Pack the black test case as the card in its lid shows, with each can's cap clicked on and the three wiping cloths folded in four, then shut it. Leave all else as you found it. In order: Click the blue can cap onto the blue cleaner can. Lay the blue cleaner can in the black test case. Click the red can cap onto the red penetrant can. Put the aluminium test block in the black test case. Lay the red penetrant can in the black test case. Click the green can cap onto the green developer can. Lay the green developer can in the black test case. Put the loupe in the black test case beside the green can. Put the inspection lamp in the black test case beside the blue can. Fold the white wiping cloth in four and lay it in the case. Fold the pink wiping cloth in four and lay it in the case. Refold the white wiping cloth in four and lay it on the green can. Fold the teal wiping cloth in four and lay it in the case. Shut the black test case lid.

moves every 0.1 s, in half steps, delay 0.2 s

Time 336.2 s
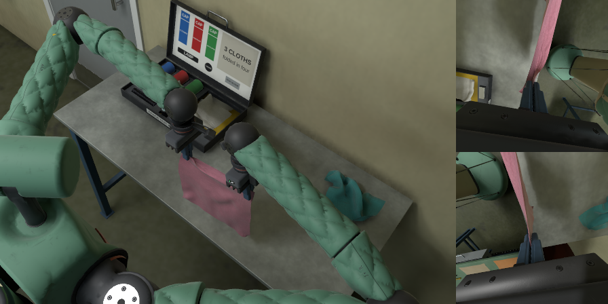C552 R525754406514598488563500578002e590714312 L479760443504600496437500423002e383708529

R511526517497500503500e501514516 L508526517497500503500
R515536524497500503500e504520516 L513536523496500504500
R522542532496500504500e505524517 L518542527496500504500
R526548536496500504500 L522546532496498504500
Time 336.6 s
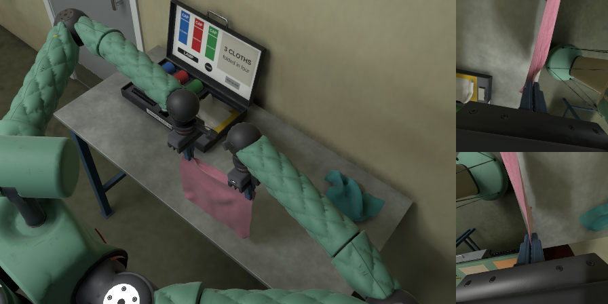C552 R527758409513598486563502577002e591717314 L481764446503600495437498423002e384713530

R531548539497500506500 L523546536496498504500
R530544540496500507500 L524542538494500505500e510536502
R530542540496500507500 L526540536494500505500e510530502
R531540542496500504500 L526540536494500505500
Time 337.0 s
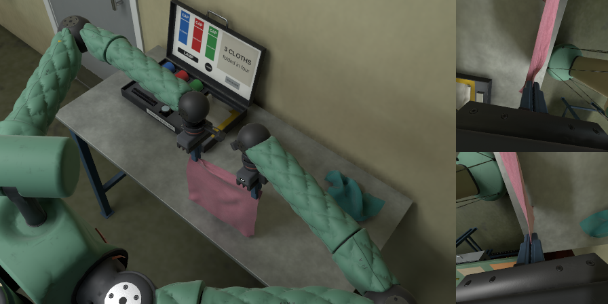C552 R533769417509598483563507577002e591722318 L487774453500600491437493423002e384720530

R533542541497500506500 L527540538494500505500
R531542542497500506500 L527540538494500505500
R530544540497500506500 L527540538496500504500
R530544540497500506500e499520537 L526542539496500504500
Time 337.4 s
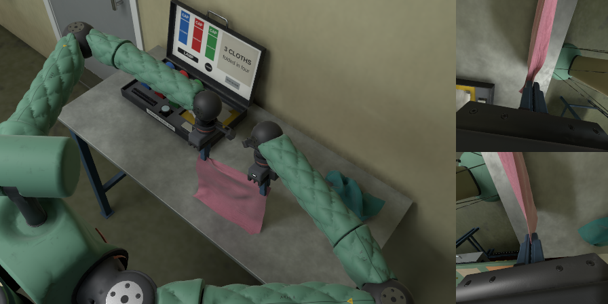C552 R540778425504598480563513577002e592727323 L493783461495599486437487423002e387726531

R531544539497500506500 L526542536494500503500
R531544539498500504500 L524542535496500501500e517528498
R530546538497500503500 L524542535497500503500
R530546538496500504500 L527542538496500504500
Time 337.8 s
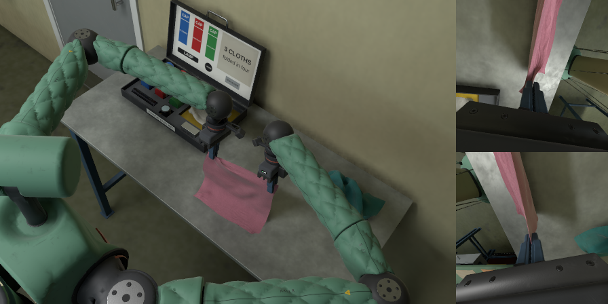C552 R547788434500597477562518576002e592731329 L499792468493598482438482424002e389732530

R530548538497500506500 L527544538496500504500
R531548542498502504500 L527544538496500504500
R531548542498502504500 L527544538497500503500
R530544538497500506500 L526542536497500503500
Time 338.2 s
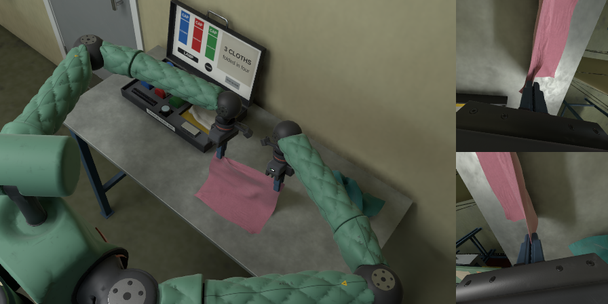C552 R554799442496597474561523576002e591736336 L506801476490597479438478424002e393737530

R530546538497500506500 L526542536496500504500e530528491
R530544538498500504500 L526542536496500504500e534524490
R531546539496500504500 L527542538496500504500
R533544541494500505500e487526556 L527540538494500505500
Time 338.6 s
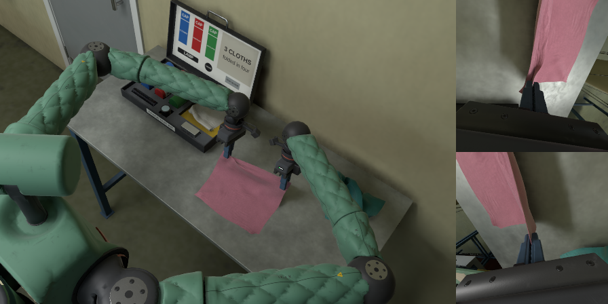C552 R560809451492596472561527575002e590741343 L512811484487596476439473425002e398742528

R533540543494502508500e484524565 L529538539493500507500
R531538542494502508500 L529536539491500508500
R530536538493500507500 L524530538491500508500
R525530532493500507500 L522526532493500507500
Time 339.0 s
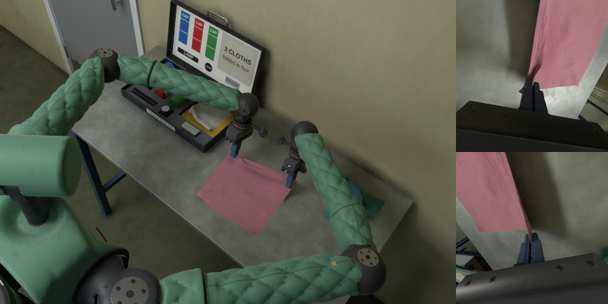C552 R568818459486594468560534573002e588745353 L518820492483594471440467427002e404748526

R519518523494500505500 L515518524494500505500
R514512517497500503500 L509512516496500504500
R505504509499500501500
hold
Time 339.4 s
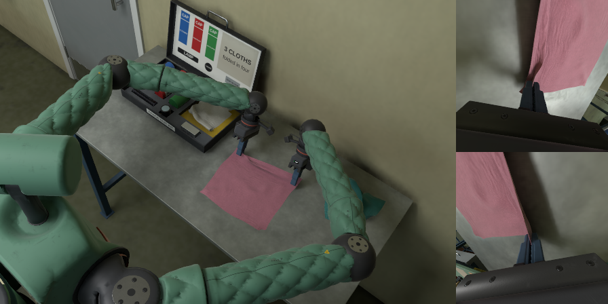C552 R573825465482591463558540571002e585749361 L523825498479591466442460429002e410752523

L497496500
hold
R501496499500500500526 L497498500500500500526
hold
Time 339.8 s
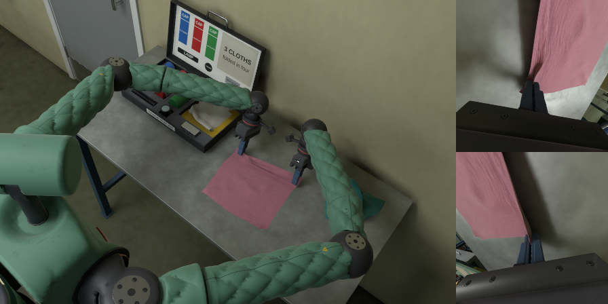C552 R573825466481591463558541571002e585749361 L524826498479591465442459429002e410752523

R499496499
hold
hold
hold
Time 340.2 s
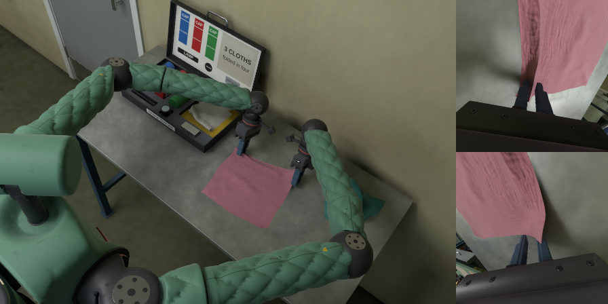C552 R573826466481591463557541571028e585749361 L524826498478591465443459429028e410752523

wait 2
R499496501 L499496501
R503496506 L503496506
R507492510 L507492510
R509482516 L511484514
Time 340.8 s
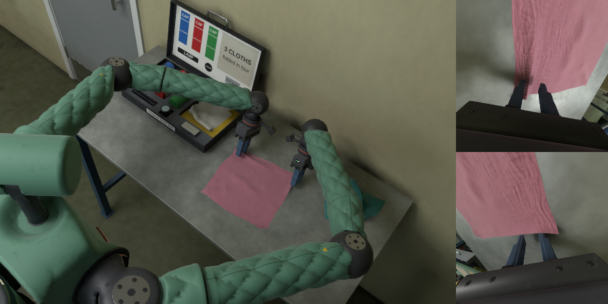C552 R574825466481591463557541571028e585749362 L524826499478591465443459429028e410752523

R511472517 L511472517e531492490
R508462514 L508462514e523486492
R505456509e494486525 L505456509e520486492
R501458504e494484520 L501460504
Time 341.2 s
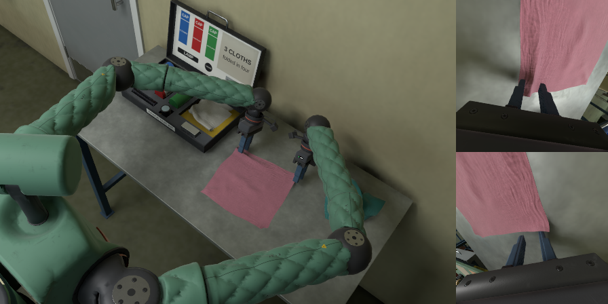C552 R576822470481591463557541571028e584747364 L526822502478591465443459429028e413749522

R499462501 L499462501
R496478498 L497478500
hold
hold
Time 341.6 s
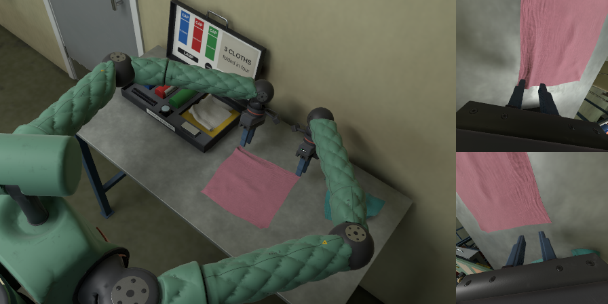C552 R577814470481591463557541571028e584743365 L527815503478591465442459429028e413746523

hold
R497496500
R497490500e492504518 L496490498e517504492
R497480500e492494518 L496482498e517492492
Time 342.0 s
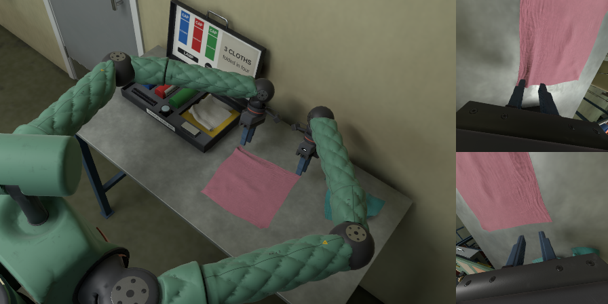C552 R577814471481591463557541571028e584743365 L527815503478591465443459429028e413746523

R497470500e492482518 L497470500e517482492
R496462498e492476518 L497460500e517476492
R497450500e492470518 L497450500e517468492
R497444500e492464518 L496446498e516464493
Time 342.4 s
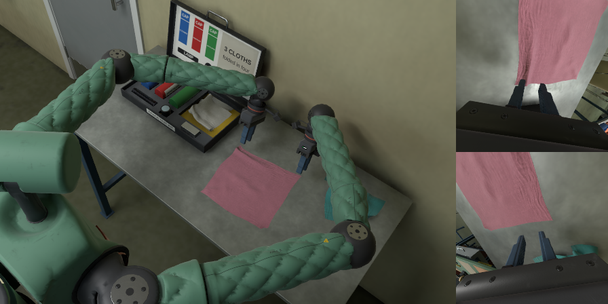C552 R577810471481591463557541571028e584739364 L527811503478591465443459429028e413740523

R497452500e492468521 L497454497e517470492
R497458500e491472520 L499458499e517474492
R497460500e491472520 L497458500e517474492
R497454500e491466520 L497454500e517468492
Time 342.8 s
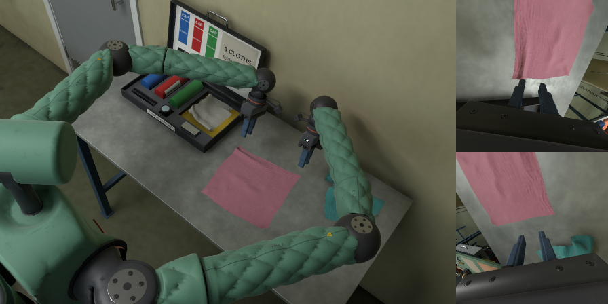C552 R577800470481591463558541571028e584730364 L527801503478591465443459429028e412732523

R496454498e491464520 L496454498e517466492
R496448498e492462521 L496450498e517462492
R496452498e492464521 L497452500e517466492
R497460500e492472521 L497460500e519472491
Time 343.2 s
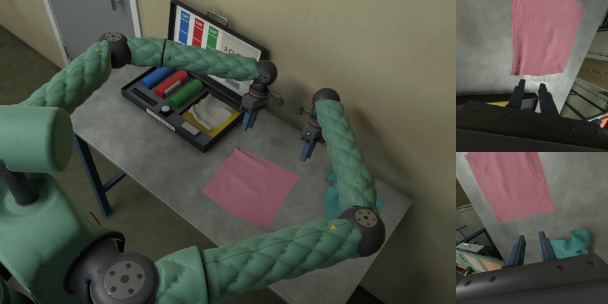C552 R577791471481591463557541571028e584720364 L527791503478591465443459429028e412722523

R497462500e492474521 L497462500e519474491
R497458500e492472521 L497458500e517472492
R497460500e492474521 L499462499e519474491
R496464498e492476521 L496464498e519476491
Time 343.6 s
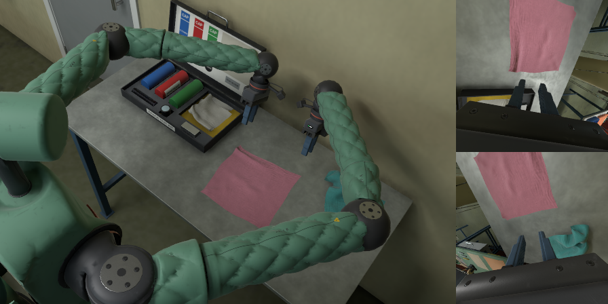C552 R577783471481591463557541571028e585712364 L527783503478591465443459429028e412714523

R497458500e492470521 L496460498e519472491
R497456500e491470522 L497458500e517472492
R497460500e491474522 L497462500e519476491
R496458498e491470522 L497456500e519472491
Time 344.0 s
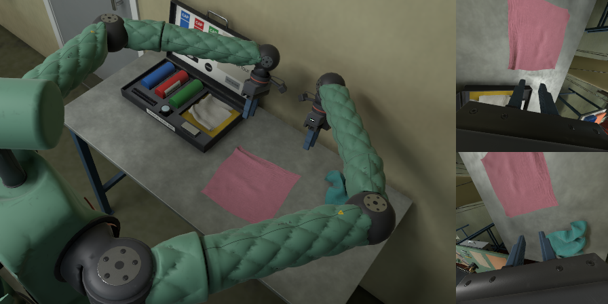C552 R577775471481591463557541571028e585704364 L527775503478591465443459429028e412706523

R497452500e491464522 L497452500e519464491
R497452500e491462522 L496454498e519464491
R496460498e491466522 L496462498e519468491
R496470498e491476522 L496470498e521478491
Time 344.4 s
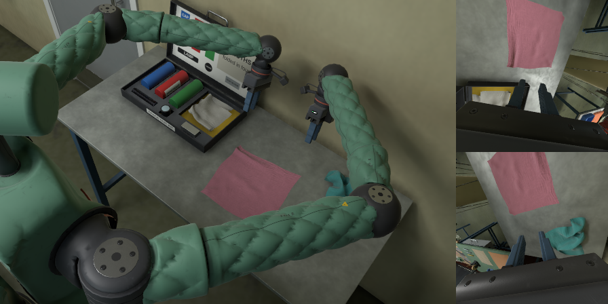C552 R577766471481591463557541571028e585696364 L527767503478591465443459429028e412697523

R497482500e491494522 L497482500e523494489
Re491504522
R497496500
hold
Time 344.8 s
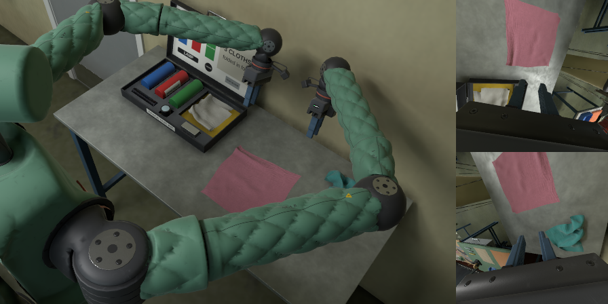C552 R577762470481591463557541571028e584691364 L527762503478591465443459429028e412693523

hold
hold
R494500500504496499518 L493500490503496500518
R493506504507490499500 L492508483506490497500
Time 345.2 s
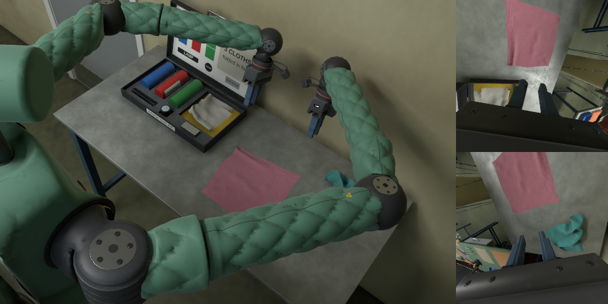C552 R577762471481591463557541571028e585691364 L527762503478591465443459429028e412694523

R491514505507484499500 L488516476509484497500
R490518507510478499500 L485522470511478498500e497510500
R487524510516472499500 L481528463514474498500e493508501
R488528511517470500500 L480530456519470496500e491504503
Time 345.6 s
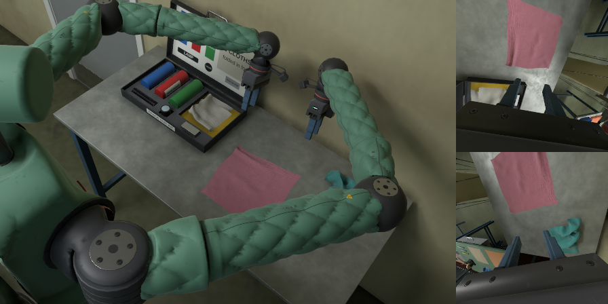C552 R576764471485593466551537577046e585692364 L526765499482593468448463423046e409694524

R487532510516468499500 L479534451519468496500
R488530511517468498500 L480530456519468496500
R487528512518468499500 L479532457517468498500
R487530512518468499500 L480532456517468498500
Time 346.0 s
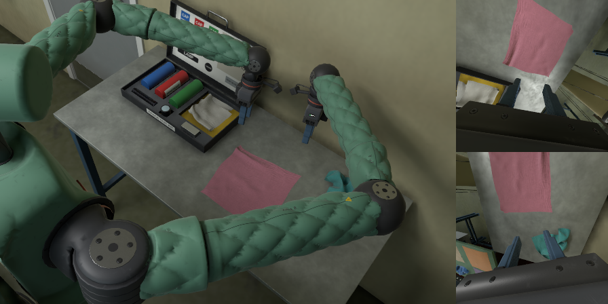C552 R574771474492596474532527591046e585695362 L522772490491597477466475409046e404694526

R486528511517468498500 L480532456516468496500
R486530511517468498500 L479532454517468495500
R484528512518468499500 L479534454519468496500
R484528512517468500500e494520505 L483534456517468498500e526508492
